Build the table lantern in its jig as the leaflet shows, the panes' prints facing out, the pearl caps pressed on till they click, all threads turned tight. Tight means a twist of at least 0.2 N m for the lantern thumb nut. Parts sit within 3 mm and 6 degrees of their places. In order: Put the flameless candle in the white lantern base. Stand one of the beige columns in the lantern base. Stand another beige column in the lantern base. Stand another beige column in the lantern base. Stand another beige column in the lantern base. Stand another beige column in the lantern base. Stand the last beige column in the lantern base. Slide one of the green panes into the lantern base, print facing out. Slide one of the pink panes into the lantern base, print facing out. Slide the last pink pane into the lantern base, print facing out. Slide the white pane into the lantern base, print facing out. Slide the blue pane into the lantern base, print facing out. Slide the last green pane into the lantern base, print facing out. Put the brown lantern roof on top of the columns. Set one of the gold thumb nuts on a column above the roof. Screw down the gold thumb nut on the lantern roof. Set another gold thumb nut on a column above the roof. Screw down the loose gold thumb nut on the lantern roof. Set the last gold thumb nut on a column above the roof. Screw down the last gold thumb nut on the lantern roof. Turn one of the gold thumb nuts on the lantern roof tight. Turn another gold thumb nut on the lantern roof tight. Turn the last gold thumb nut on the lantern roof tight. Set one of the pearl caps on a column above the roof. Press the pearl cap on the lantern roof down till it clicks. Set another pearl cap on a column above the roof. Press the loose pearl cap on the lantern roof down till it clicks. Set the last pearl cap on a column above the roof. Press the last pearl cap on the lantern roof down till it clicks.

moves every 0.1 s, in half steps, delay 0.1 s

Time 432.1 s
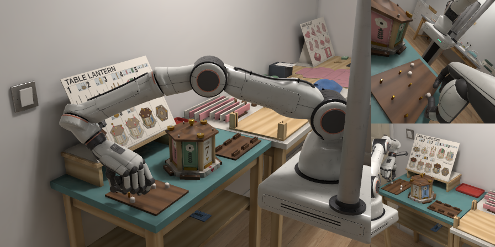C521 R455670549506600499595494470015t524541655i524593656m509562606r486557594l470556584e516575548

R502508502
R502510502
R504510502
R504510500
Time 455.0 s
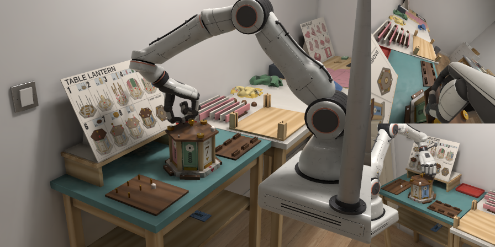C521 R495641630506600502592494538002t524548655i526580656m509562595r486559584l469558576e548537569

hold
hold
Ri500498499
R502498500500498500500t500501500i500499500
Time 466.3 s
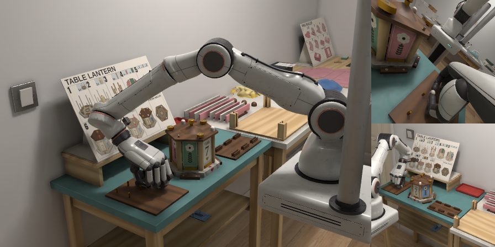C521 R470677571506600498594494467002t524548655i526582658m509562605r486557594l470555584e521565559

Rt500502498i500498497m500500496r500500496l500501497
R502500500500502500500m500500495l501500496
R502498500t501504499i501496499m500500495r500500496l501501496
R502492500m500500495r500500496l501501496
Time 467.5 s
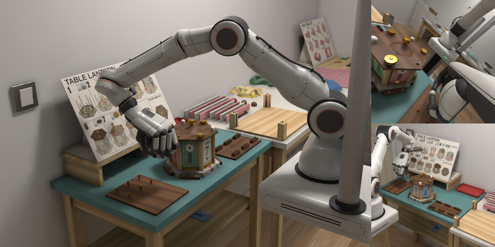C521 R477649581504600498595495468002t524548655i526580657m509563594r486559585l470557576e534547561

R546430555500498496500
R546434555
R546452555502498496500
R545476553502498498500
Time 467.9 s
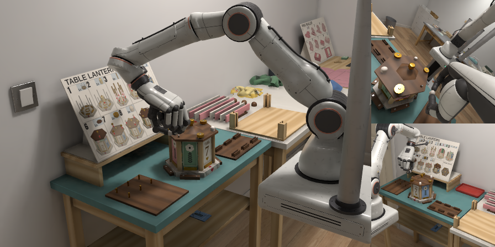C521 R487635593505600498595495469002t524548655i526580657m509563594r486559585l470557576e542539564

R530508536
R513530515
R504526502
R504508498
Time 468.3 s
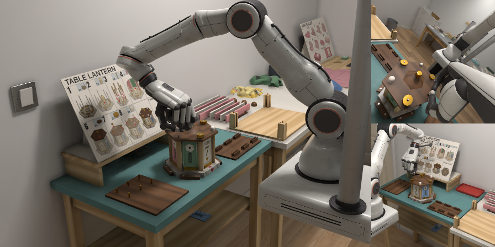C521 R490639598505600498595494470002t524548655i526580657m509563594r486559585l470557576e543540566

R504498498
hold
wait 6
R504500498
R504504498
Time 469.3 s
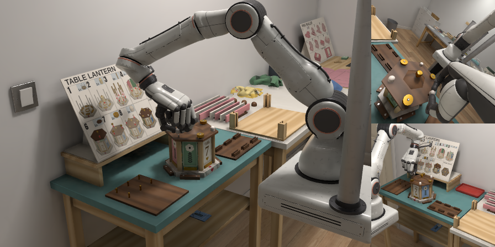C521 R491639597506600499595494470002t524548655i526580657m509563594r486559585l470557576e543539566

R504506498
R504506500t501505498i500497499r499501499
R504504500
R504504500
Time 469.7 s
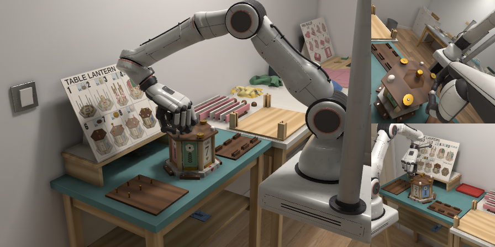C521 R491640597506600499595494470002t525548655i526581657m509563594r486559584l470557576e543540566

R502506500
R502508500
R502506500
hold
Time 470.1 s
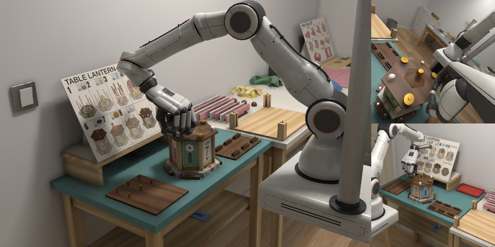C521 R491642597506600499595494470002t525549655i526581657m509563594r486560584l469558576e542540566

hold
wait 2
R502498500500498500500t500502499i500498499
Rt500501500i500499500
R502494500t500499500i500501500
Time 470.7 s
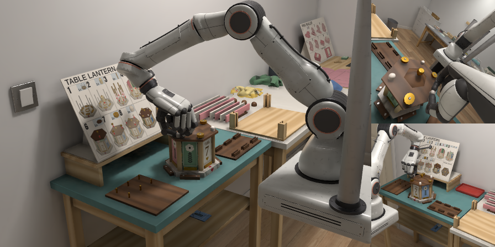C521 R491642597506600499595494471002t525549655i526581657m509563594r486560584l469558576e542540566

R502490502t500498500i500502500
R502490502500502500500t500497500
R502492502t500497500i500503500
R502494502i499505500m500500503r500499503l500499502
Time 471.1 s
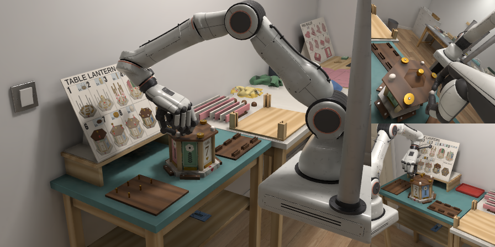C521 R491641597506600499595494470006t525546655i526583658m509563594r486560584l469558576e543540566

R502496500t500500499i499504499m500499507r500497505
Rt500501500m500499508r500497505l500499502
Rm500500503r500498504l501500502
Rt500504500i501496500m500500505r500500505l501499506
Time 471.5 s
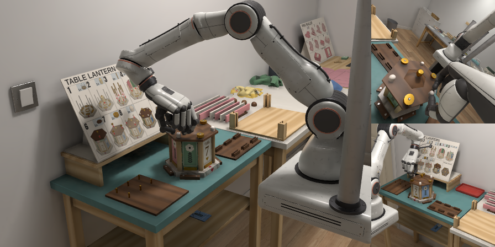C521 R491640598506600499595494470008t525545654i525588657m509562601r486557589l469556578e543540566

Rt500506500i501495500l501499506
Rt500505500i501495500
Ri500495500
Rt500502500i500495500
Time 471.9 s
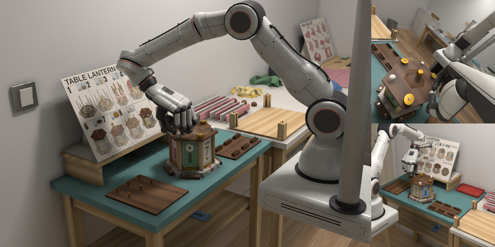C521 R491640598506600499595494470001t525551655i526583657m509562605r486557594l470555584e543540566

Rt500503500i501495500
Rt500500499i501498499
R502504500t500506496i501493495m500500497r500501497l501501497
R502508500t502511494i502489493m500499495r500500496l501501496
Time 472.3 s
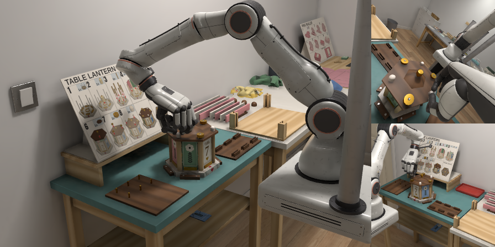C521 R491640598506600499595494470000t524551655i526580657m509562605r486557594l470555585e542540566

R504508500t502513494i502487493r500500496
R504508500m500500495r500500496l501501496
R502508500m500500495r500500496
R502508500r500501496l501501497
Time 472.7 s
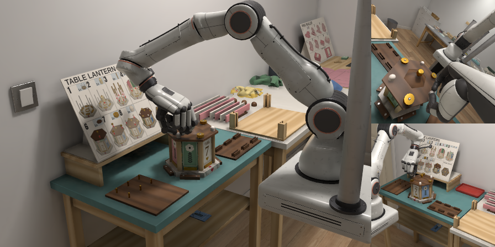C521 R491641598506600499595494470000t524551654i526580657m509561599r486557588l470557579e542540566

Rm500500496r500501496l500501497
R502510500m500500496r500501496l500501497
hold
Rm500501496r500501497l500501497
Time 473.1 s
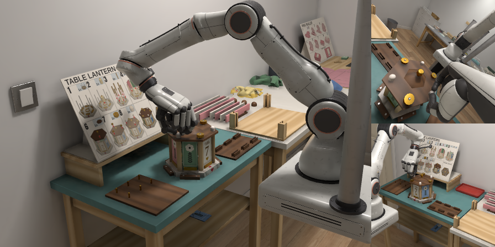C521 R491641598506600499595494470000t524551654i526580656m510561593r486558583l470558575e542540566

hold
Rr499502498l500501498
Rm500502498r499502498
hold
hold
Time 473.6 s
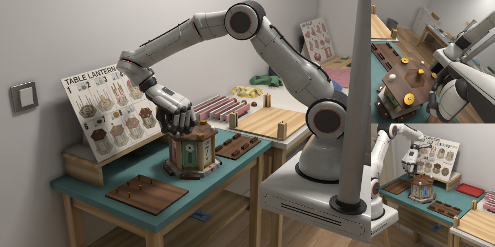C521 R491641598506600499595494470000t524551654i526581656m510563589r486560580l469560573e542540566

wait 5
R502498500500500500500
hold
R502500500
hold
R502498500
hold
hold
hold
R502504500500498500500t502509496i502491495
R504510500t501503499i501497499
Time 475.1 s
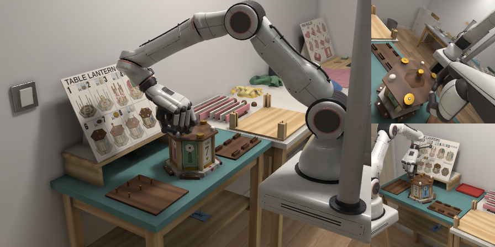C521 R491641598506600499595494470000t524551654i526581657m510564589r486560580l469560572e542540566

R504512500498496500500t500499500i500501500r501500500l499500500
Rt500498500
Rt499498500i499502500
R502498500500498500500t500497500i500503500
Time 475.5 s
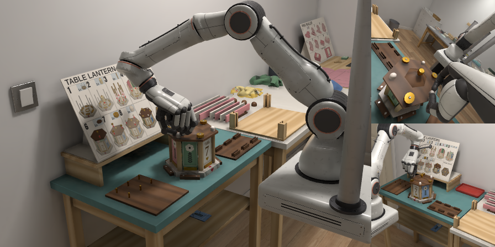C521 R491642598506600498596494472002t524550654i526582657m510564589r487560580l468560572e542541566

R504476498t500493501i499508500m500499503r499499502l501500502
R508450497t500488501i498513500m500498509r499498506l502496504
R521428491500500502500t499488502i498513500m500497511r499499505l501498504
R533420484502502504500t500493501i499507500m499499510r500499509l501498507
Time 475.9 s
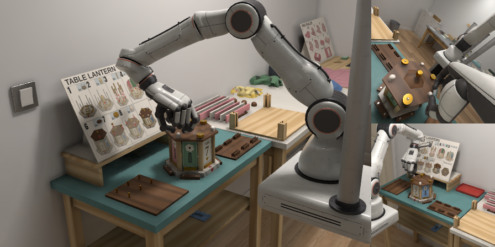C521 R492635597506600498596494473016t524540655i524593657m510562595r486558584l469557575e546536564

R541414481t500497500m499500507r500499507l501499506
R544414479500502502500t500500499m499501505r500499507l500500504
R542416479500502502500t500500499r500500503l500500502
R539422481502502500500r500500502l501500502
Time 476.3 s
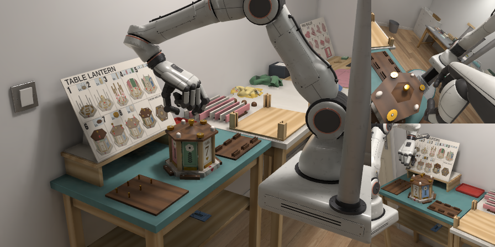C521 R500616593501600499596499472023t524536655i524597657m508562604r486557592l469556582e560526559

R531440484500502500500l501500502
R523458489l501500502
R512480497500502498500l500499501
hold
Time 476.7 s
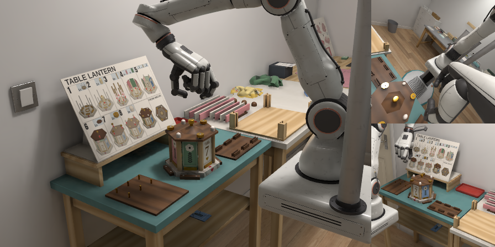C521 R505605590500600500596500471023t524536655i524597657m508562605r486557594l470556584e566523556

hold
hold
hold
R504498500
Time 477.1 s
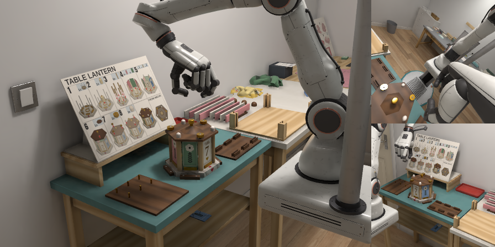C521 R505605590501600500595499470023t524536655i524597657m508562605r486557594l469555585e566523556

R506498500
hold
R504498500
hold
hold
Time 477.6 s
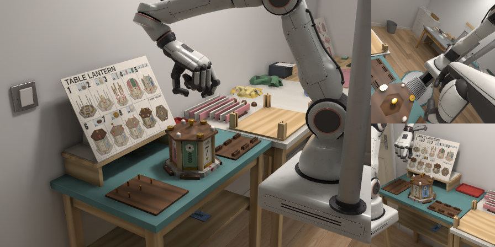C521 R505604590501600500595499470023t524536655i524597657m508562605r486557594l469555585e566523556

hold
hold
hold
hold
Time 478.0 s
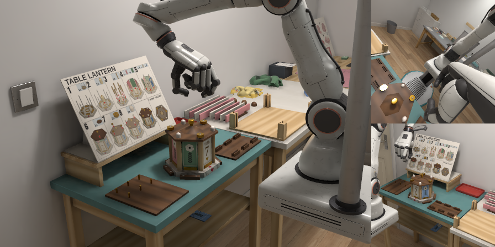C521 R505604590501600500595499470023t524536655i524597657m508562605r486557594l469555585e566523556

hold
hold
hold
hold
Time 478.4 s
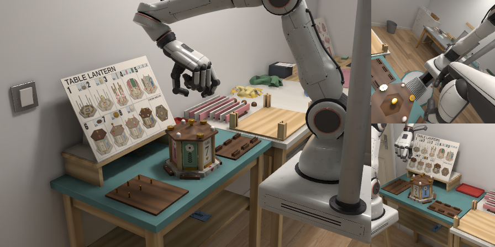C521 R505604590501600500595499470023t524536655i524597657m508562605r486557594l469555585e566523556

done
